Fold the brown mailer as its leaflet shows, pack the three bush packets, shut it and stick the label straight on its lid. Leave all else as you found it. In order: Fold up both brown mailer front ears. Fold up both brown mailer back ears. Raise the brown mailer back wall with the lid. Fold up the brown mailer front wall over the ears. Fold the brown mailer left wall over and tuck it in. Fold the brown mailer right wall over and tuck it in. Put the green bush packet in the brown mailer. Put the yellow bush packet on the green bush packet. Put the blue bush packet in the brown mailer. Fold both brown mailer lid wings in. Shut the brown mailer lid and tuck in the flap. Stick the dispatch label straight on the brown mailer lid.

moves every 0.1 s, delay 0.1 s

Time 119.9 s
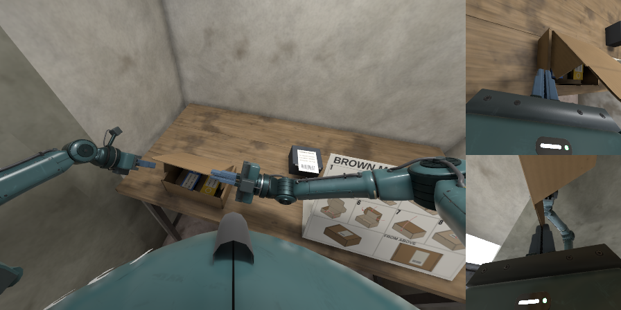C549 R486606325402488517480575437002e599570295 L430628351552578536583464458000e378566259 E500548

R500503499505500499500 L515515511472506502500
R499507496515500495500 L515515509473506502500
R498511494523500492500 L513515507477505501500
R498514494527500491500 L509515503487503501500
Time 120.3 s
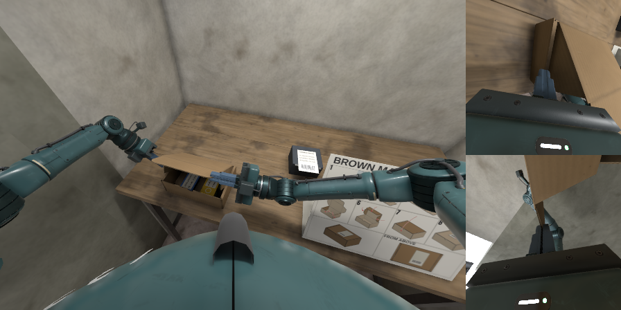C549 R485607323402490515484584449002e599571294 L437634356552585498580450467000e394572282 E500548

R498515495528501490500 L503515500
R499515496529501490500 L500513499
R499515498530501490500 L500509500
R500515499530501490500 L500507500
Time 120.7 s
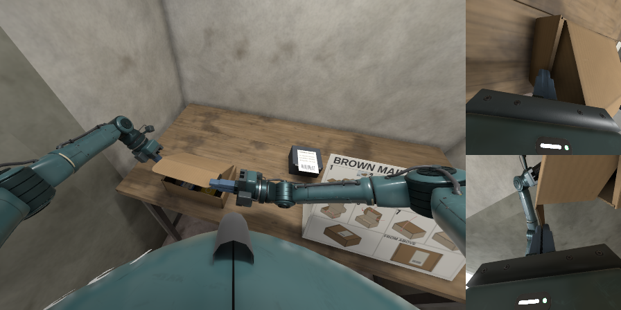C549 R484614321401497513496599487002e599574293 L439639356552585491580448469000e403573289 E500548

R500515500529501490500
R501515502529501490500
R501515503529501490500
R502515505528501490500
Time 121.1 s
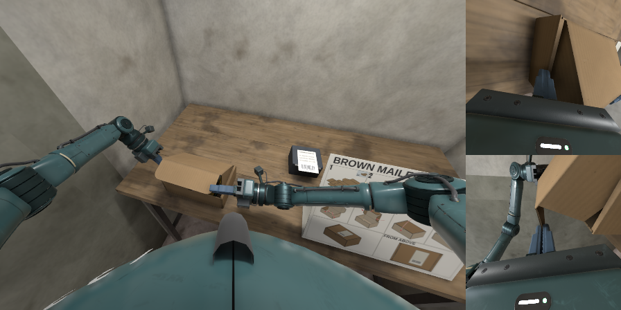C549 R484620321401505513509595530002e599578291 L439639357552585491580448469000e403573289 E500548

R503514506528501490500
R503513507529501490500
R504513508529501490500
R504512509528501490500
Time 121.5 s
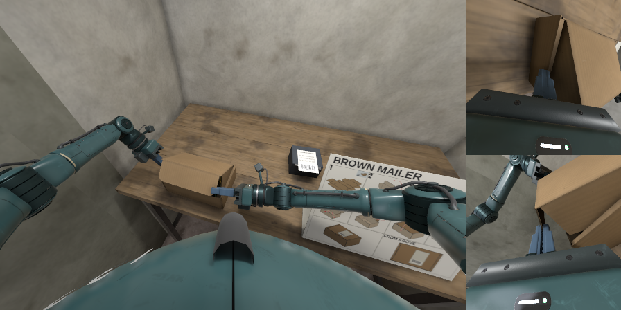C549 R485626323402512517521572566002e599581288 L439639357552585491580448469000e403573289 E500548

R504511510528501490500
R505509511528501490500
R505509510526501491500
R504510507519501493500
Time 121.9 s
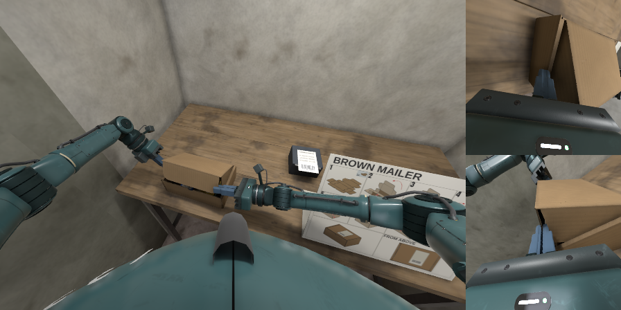C549 R486630327404517523528536589002e599586284 L439639357552585491580448469000e403573289 E500548

R502508504513501496500
R501507502510501497500
R500506501509501497500
R500505501508501498500
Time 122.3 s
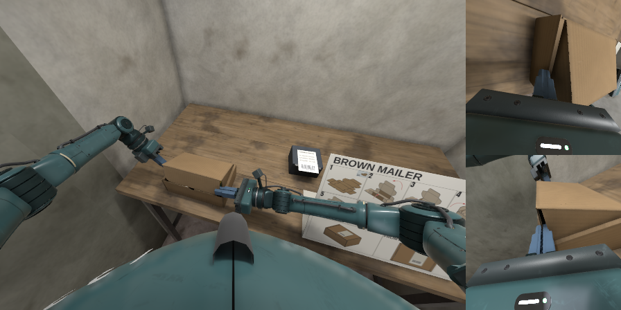C549 R487634328405518526530520593002e598589281 L439639357552585491580448469000e403573289 E500548

R500505501507501498500
R500504500506501498500
R500504500
hold
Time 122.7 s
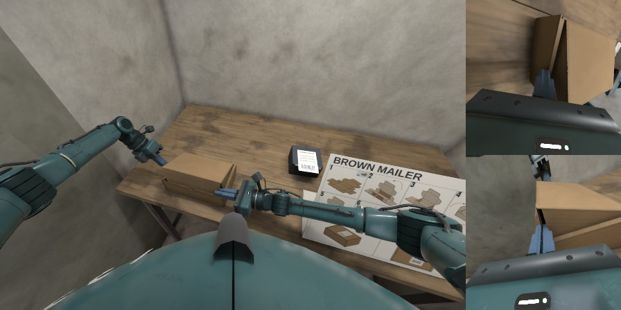C549 R486636327406518528530514594002e597591279 L439639357552585491580448469000e403573289 E500548

hold
R502500499497499501500
R504499497493498502500 L499503499500500502535
R504499498494499502500 L495490498502499507500
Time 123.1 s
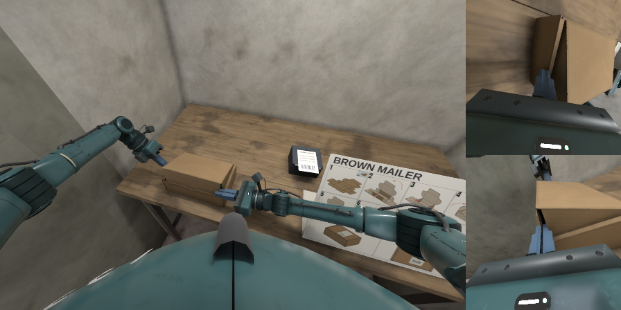C549 R487636327405518526529517594002e597591280 L439639357552585491580448469000e403573289 E500548

L491473496504499512500
L492462493504498514500e472476488
R501500499500500500500 L497463489504498514500
L507467487504499513500
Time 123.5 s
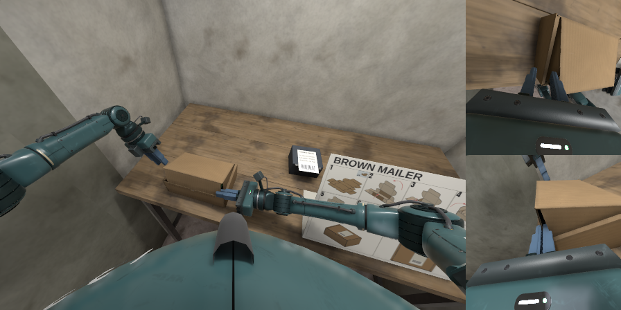C549 R488636327405518524528521594002e598590281 L436628354536593496588464469032e395567285 E500548

L518473486504499513500
L528485486503498514500
R500500499500500500511 L534497487503498514500
L536508489504499513500
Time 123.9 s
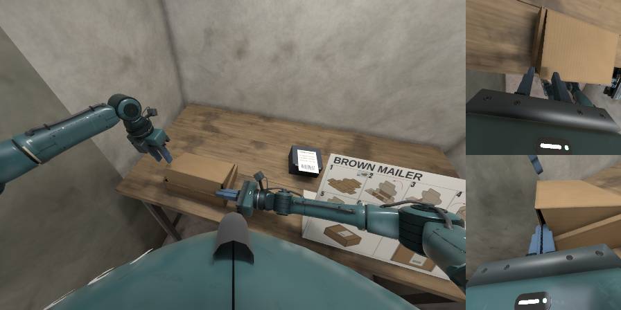C549 R488636326405518524528521594002e598590281 L445619348516599502594485470035e391562285 E500548

R500500499499500500500 L532513490504499512500
L520510494502499508500
R501500498499500500500 L507504498
R506499497 L500506497
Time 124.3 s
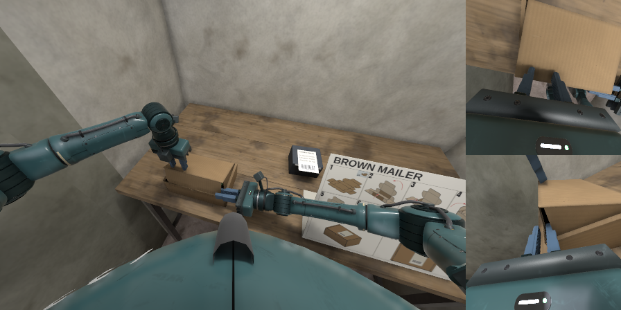C549 R487636326405518524528522593013e598589280 L456623345501600507596501471035e399564290 E500548

R513497496 L498512494
R525492493498500501500 L497519493
R532489492496501500522 L497529491
R525487494490507495500 L497528494
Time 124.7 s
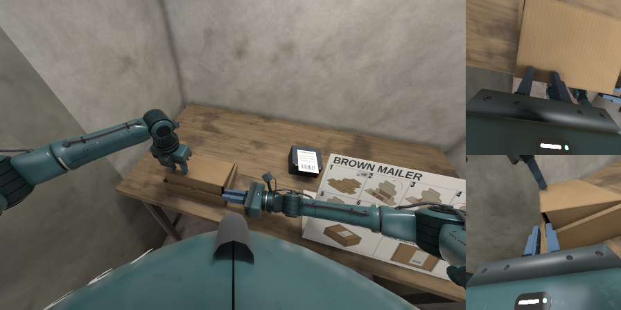C549 R495634324405518524528525593013e603587279 L455628343502600507596500471035e398566289 E500548

R513486495484514490500 L498524496e500506497
R507485496482517487500 L498521497
R506487495481517486500 L499518499
R507487496481517486500e503499496 L499511499
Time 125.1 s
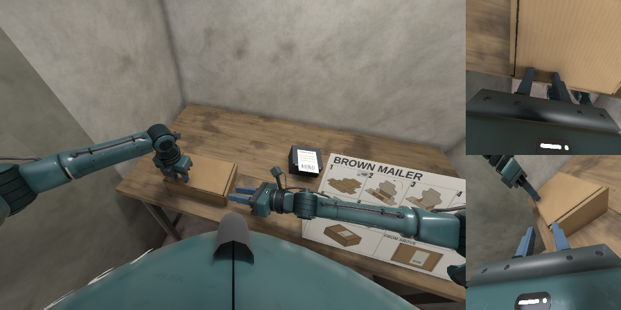C549 R502627322415539536551538577035e613581274 L455638341502600507596500471035e399569288 E500548

R507488496482517486500e498502501 L499501500
R507488496482517486500 L496487499
R506487497482517486500 L492471499
R506487496481517486500 L484464501
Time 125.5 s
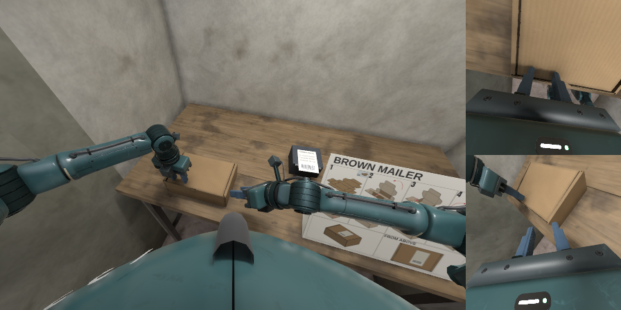C549 R505622320436565541576542550035e613580274 L453635341502600507596500471035e398569287 E500548

R506487496481517486500 L478469500
R506487496481517486500 L484482500
R506488497482516487500
R504493499489510492500
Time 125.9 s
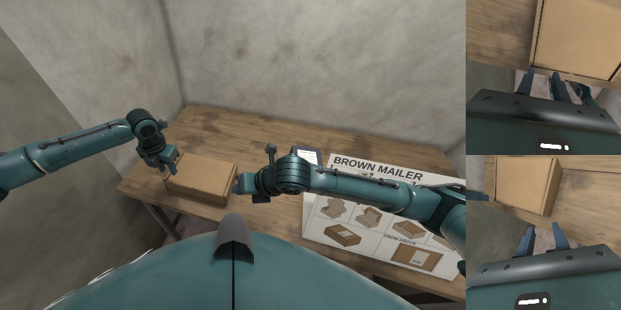C549 R507616318462586533592534518035e604579285 L447624341502600507596500471035e392563285 E500548

R501498500496504497500
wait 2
L500500500
R500500500
hold
